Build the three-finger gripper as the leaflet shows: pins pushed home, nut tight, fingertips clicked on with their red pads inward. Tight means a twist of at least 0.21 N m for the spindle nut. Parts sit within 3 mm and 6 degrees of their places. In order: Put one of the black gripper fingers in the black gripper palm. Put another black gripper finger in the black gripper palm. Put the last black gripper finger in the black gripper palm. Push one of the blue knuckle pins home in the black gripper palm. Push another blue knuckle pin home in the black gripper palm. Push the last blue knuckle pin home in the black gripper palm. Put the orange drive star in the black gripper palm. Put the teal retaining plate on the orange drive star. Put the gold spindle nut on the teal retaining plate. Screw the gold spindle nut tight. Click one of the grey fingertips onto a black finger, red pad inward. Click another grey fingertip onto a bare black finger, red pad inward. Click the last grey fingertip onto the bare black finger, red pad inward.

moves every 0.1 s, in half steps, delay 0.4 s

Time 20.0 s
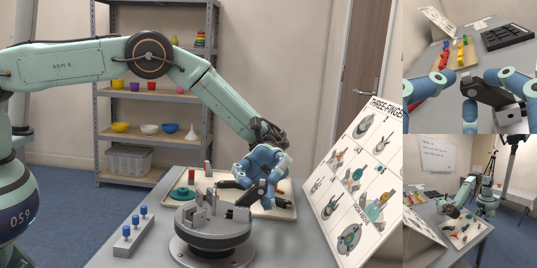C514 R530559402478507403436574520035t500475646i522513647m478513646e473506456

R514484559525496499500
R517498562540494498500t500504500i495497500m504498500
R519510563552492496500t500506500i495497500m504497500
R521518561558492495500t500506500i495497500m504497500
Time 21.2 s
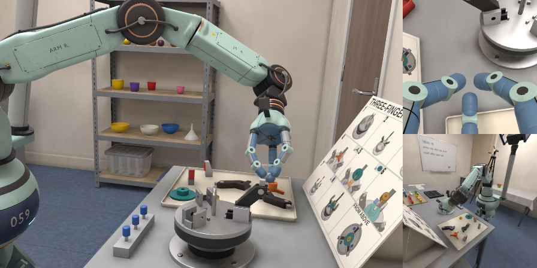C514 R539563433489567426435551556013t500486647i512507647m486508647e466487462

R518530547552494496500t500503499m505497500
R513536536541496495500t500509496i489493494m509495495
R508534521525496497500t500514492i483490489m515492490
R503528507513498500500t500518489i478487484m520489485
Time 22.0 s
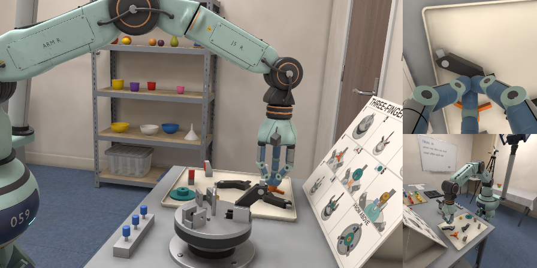C514 R547576458501600498428502570000t500494648i505504648m493504647e466484453

Rt500525483i470481473m529483475
R500502500t500526481i468480469m531482472
R500506500m530482472
R500510500
R501516502t500527481i468479469m531482471
R501518502t500527480i467479468
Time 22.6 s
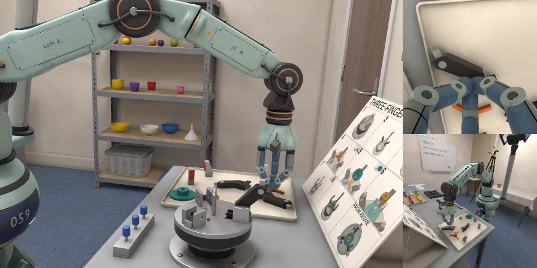C514 R547578458501600500428500570000t500496647i504505647m494504647e466485453

R500516500t500526481i468479469
R498512501
Rt500527481
Ri467479468
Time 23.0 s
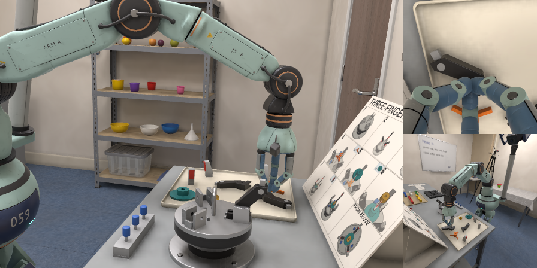C514 R547581459500600500428500570000t500496647i504505647m494504646e467486453

Rt500526481i468479469
Ri468480469m530482472
Ri468479469
R500504500t500527480i467479468m531482470
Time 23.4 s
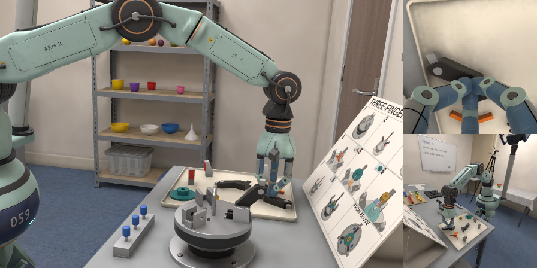C514 R547583459500600500428500570000t500496647i504505647m494504646e467487453

R500510500
R500500500m531482471
hold
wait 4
R500502500
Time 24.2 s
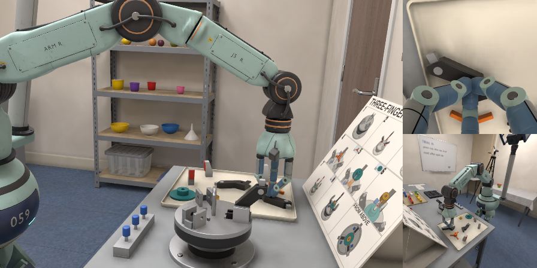C514 R547583459500600500428500570000t500496647i504504647m494504646e467487453

R500504500
R492504496
R483504496
R479504495
R478504493
R478504493
R478504493
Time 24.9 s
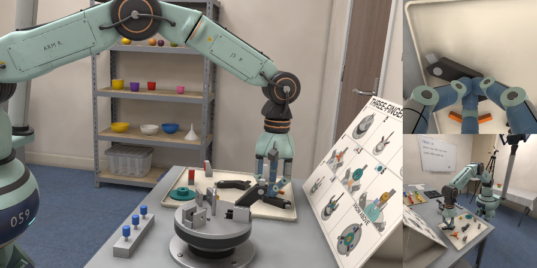C514 R546583458501600500428501570000t500496647i504504647m494504646e467486453

R479504495
R479504495
hold
R495504498
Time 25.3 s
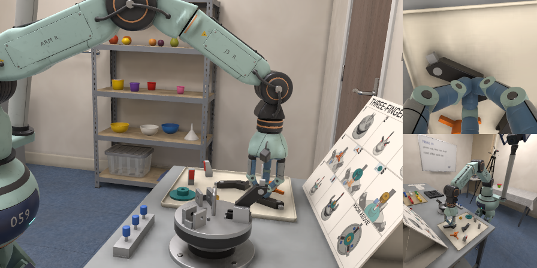C514 R542583457501600500428501570000t500496647i504504647m494504646e465481452

hold
hold
R499496498
R499486498t500526481i468479469
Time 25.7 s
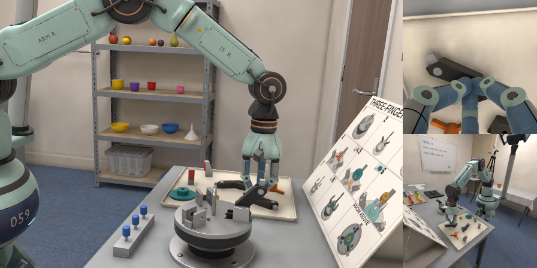C514 R539583457501600500428501570000t500496647i504504647m494504646e463478451

R504474494500498500500t500518487i477484479m523487481
R511468489500496500500t500505495i491493492m509494493
R525478480501492502500t500483500i514506499m488507500
R534492470501486502500t500478501i519510500m483510501
R531502474499486503500t500481501m484510501
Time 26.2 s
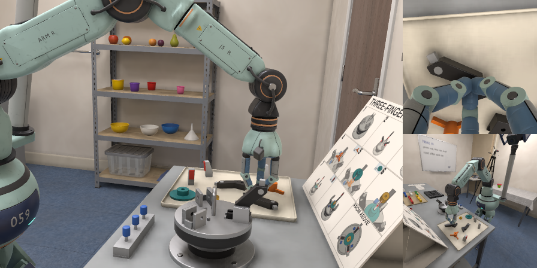C514 R539581456500600500428500569000t500496647i504504647m494504646e462477451

R521504482499492503500i511506501
R511502489500496500500
hold
hold
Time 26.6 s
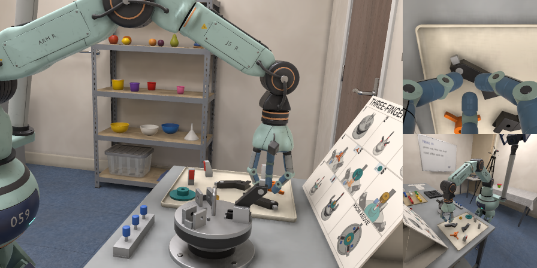C514 R544577451499600500423499564024t500478647i516510646m484509646e464480449

hold
R503508501
R503516503500498500500
R503524503
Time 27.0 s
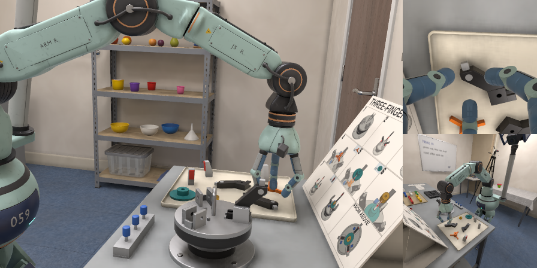C514 R546578450499600500421499561038t500473647i523513647m477513646e466484448

R503528503497498499500
R501528502
R500526500
R499520498
R500512500
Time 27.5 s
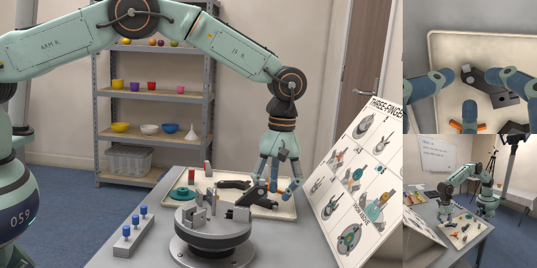C514 R547581450499600500421499561038t500473647i523513647m477513646e467486449

R500506500
hold
Rt500505500i496498500m504498500
hold
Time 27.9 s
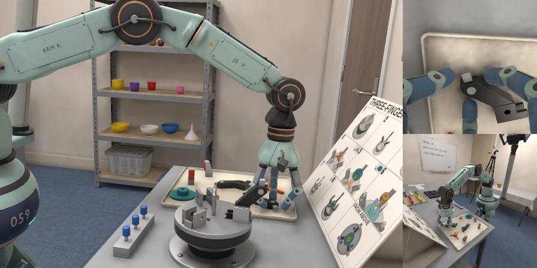C514 R547586450499600499420500560038t500473647i523513647m477513646e468489449

Rt500505500i496497500m504498500
Rt500505500i495497500m504498500
Rt500505500m504498500
Rt500505500i495498500m504498500
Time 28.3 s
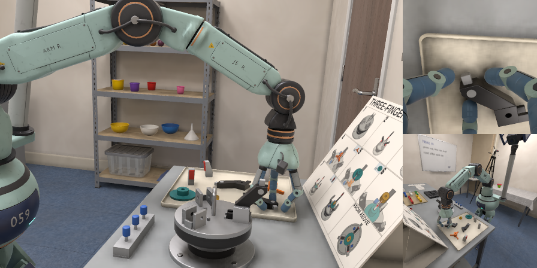C514 R547587450499600499420500560037t500474647i523513647m477513646e468489449

Rt500505500i498499500m504497500
Rt500501499i498499499m502499499
Rt500507497i490494495m509495496
Rt500512494i482490490m516491491
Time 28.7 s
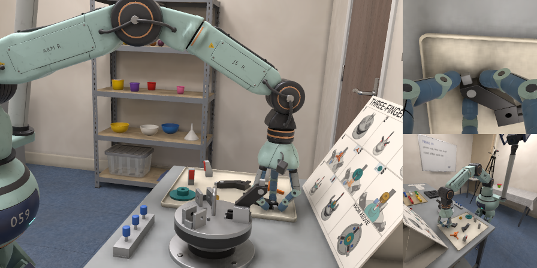C514 R547587450499600499420500560024t500481647i518510647m482511647e468489449

Rt500516492i478488487m521489488
hold
Ri480489488
hold
hold
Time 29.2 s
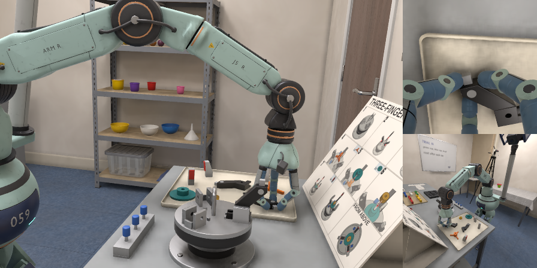C514 R547587450499600499420500560020t500483646i516509647m484509647e468489449

R500494500
R500486500501500502500
R492476501506508504500
R482470498510518509500
R471474496515532516500
R461482498521542522500t500513493m520491488
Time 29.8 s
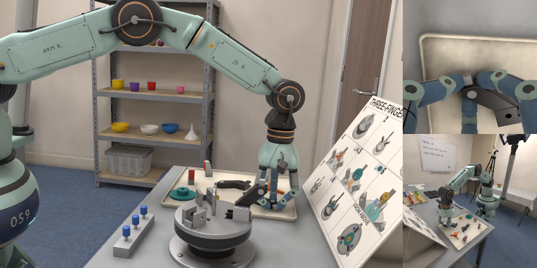C514 R547587450499600499420500560018t500485646i516509646m484508646e468489449

R456484497525548527500
R454484498523550528500
R457484499523550528500
R460484500524548530500
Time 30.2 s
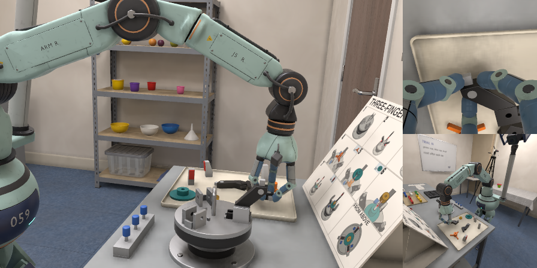C514 R543581450493600506429491570018t500485646i516508646m484508646e467486447

R460484500523548532500
R461482500522550530500i479490487m520492488
R464480501522548530500
R467478502523548532500
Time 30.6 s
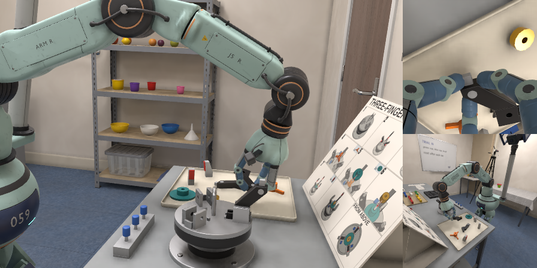C514 R533577450480594528463466587017t500485646i516508646m485508646e466485440

R470478500521548533500
R472476500521548533500
R472476500523546532500
R474476499523544532500
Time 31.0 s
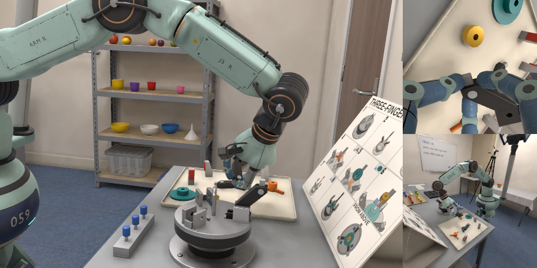C514 R525573451475582552506448585017t500485645i516508646m485509646e464483434

R478476498523546534500
R480476497523546534500
R482474496523544534500
R483474494525544533500t500512494i478490488m521493489
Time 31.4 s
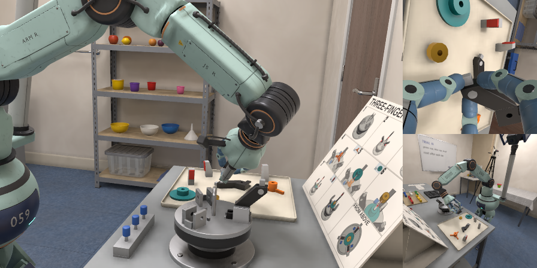C514 R519568452478569570543443570017t500485645i516508646m485509646e461480428

R484476491525544533500
R486476490525544533500
R487478488527542533500
R488480485529542532500
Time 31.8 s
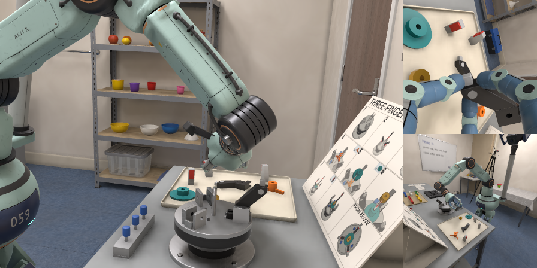C514 R514561452492549587579450535017t500485645i516508646m485509646e457476422

R490480485528542530500
R489480483528542530500
R488480479531542531500
R489482476532542529500i477491487m521493488
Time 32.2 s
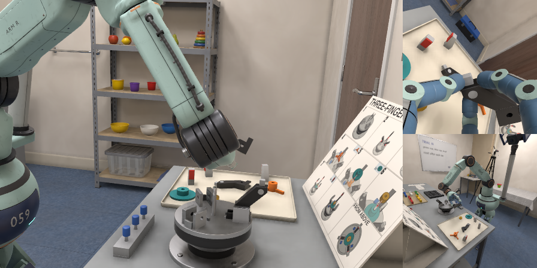C514 R512556450513531594595470497017t500486645i516509646m485509646e452472418

R488484474532544529500
R488486473531542527500
R487488471533542524500
R486490469534544523500
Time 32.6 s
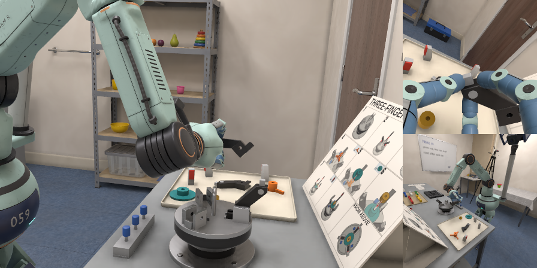C514 R510551446538517591593497462017t500486645i516509646m485509646e448468415

R483492466534544523500
R480494465536544521500
R477496462537544518500
R477500462534544517500
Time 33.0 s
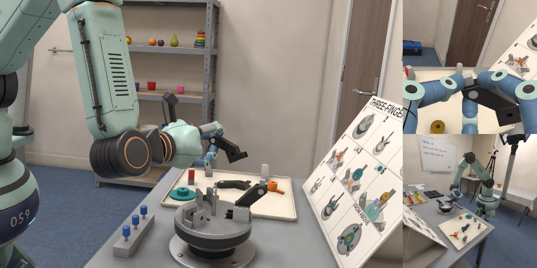C514 R508547439564506577573528437017t500486645i516509646m485509646e443464413

R479510467529538515500
R485520476522528509500
R493524486512516504500t500510495i477492487m522493488
R498520494505506502500
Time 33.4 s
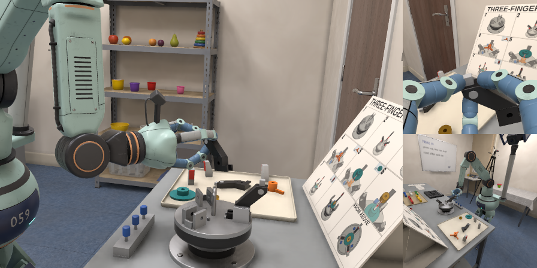C514 R505546430585501553543556429017t500486645i516509646m485509646e440461413

hold
R501504502
hold
R500500500
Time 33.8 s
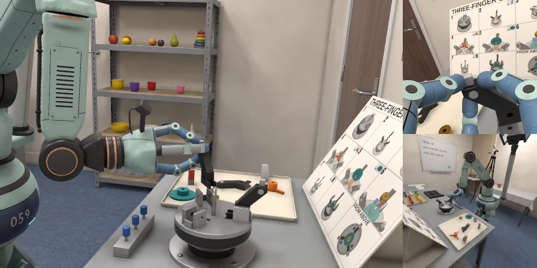C514 R502549424594500533523570433017t500486645i516509646m485509646e441463411

R500498500498502501500
R503498501496504508500
R506498504497506514500
R508498504496506517500
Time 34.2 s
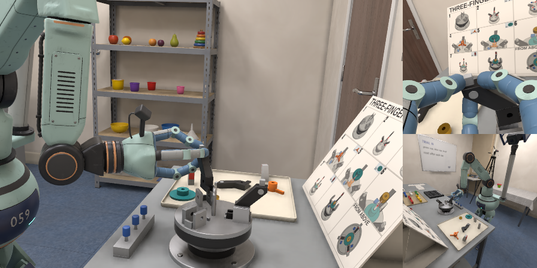C514 R501551424595501533523571433017t500486645i516509646m485509646e442464411

R508500504494506517500t500509496m522494488
R503502501
R501506502500502504500
R504506499
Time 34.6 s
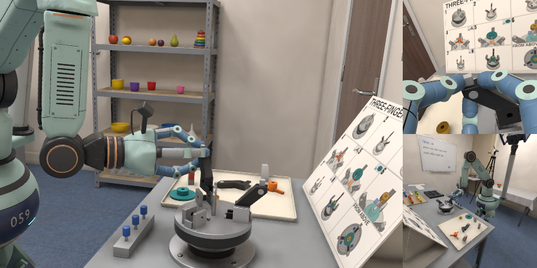C514 R502551424595506530517571431017t500486645i516509646m485509646e440461414

R504502500
R501502502499500498500
R498504501500500496500
R495506498503500490500
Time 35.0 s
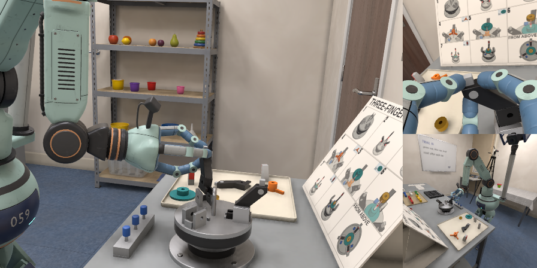C514 R503552424595514527509570429017t500486645i516509646m485509646e438457418

R492508496506500487500
R492508496508500486500
R492508496508500486500
R494510496505500490500
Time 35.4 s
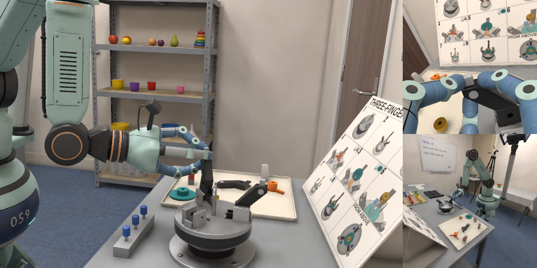C514 R503552424595513527510570429017t500486645i516509646m485509646e439458417

R499512496503500497500t500508496i476492486
R500510500
R501508502
R499506503
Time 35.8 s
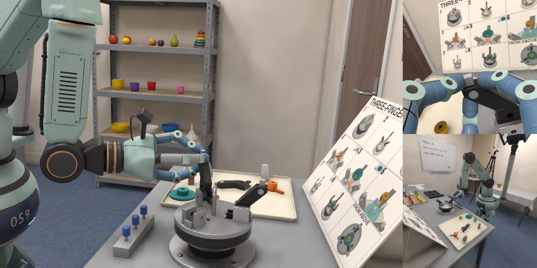C514 R502554424596503527517572433017t500486645i516509646m485509646e444465412

R499504503
hold
R500504500
R500508500
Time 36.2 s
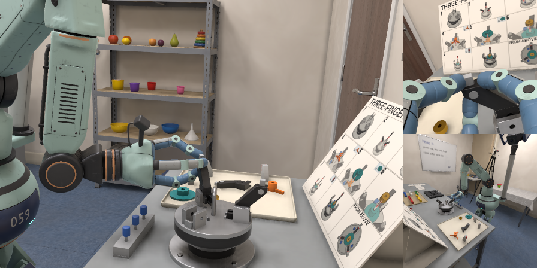C514 R502556423596501527518573434017t500486645i516509646m485509646e446469410

R500512500t500507497m523495488
R500512500497500499500
R500510500
hold
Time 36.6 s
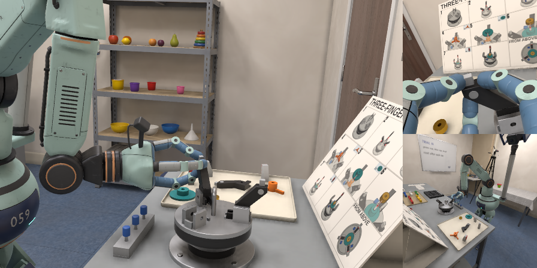C514 R501556424596501527518573434017t500486645i516509646m485509646e446470410

hold
R500500500i475493486m523494487
hold
hold
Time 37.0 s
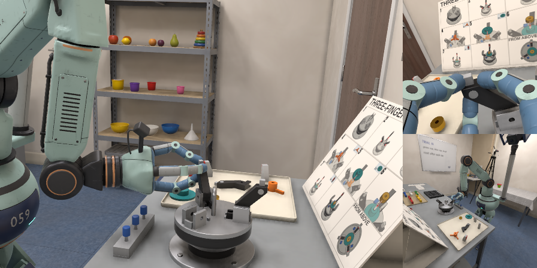C514 R501559424596501527518572433017t500486646i516508646m485509646e448472409

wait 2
Rt500503499i487496494m512497495
Rt500499500i499500500m501500500
Rt500498500i502501500m498501500
Rt500496500i503502500m497502500
Rt500491500i506504500m493504500
Rt500490500i506505499m493505500
Rt500493501i503503500m496502501
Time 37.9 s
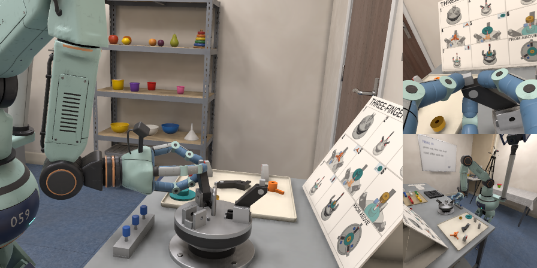C514 R501559424596501527518572433020t500485646i517509647m484509646e448472409

hold
hold
hold
hold
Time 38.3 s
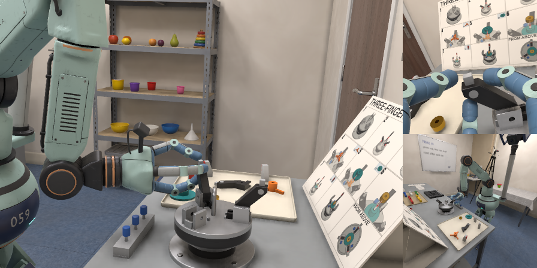C514 R501559424596501527518572433033t500477646i522512647m479512646e448472409

R495500498
R485498495
R471484492
R464468490
R469446490
R478428493
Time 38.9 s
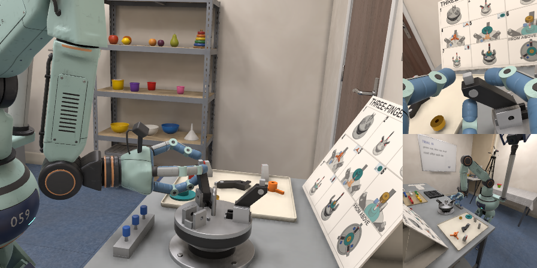C514 R500559423596501527518572433037t500474647i523513647m477513647e447472409

R489416498
R497416499
R501434497499498498500
R503456497
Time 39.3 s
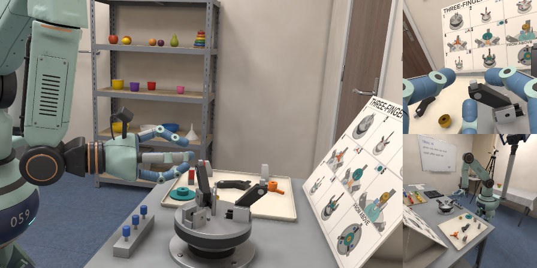C514 R494550421596501527518572433037t500474647i523513647m477513647e441465408

R504478499
hold
R500500500
hold
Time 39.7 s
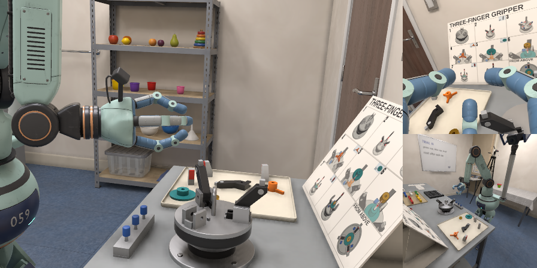C514 R493534421596500528519572433037t500474647i523513647m477513647e428449418

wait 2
B500498500
B499491499
B498483497
B498478496
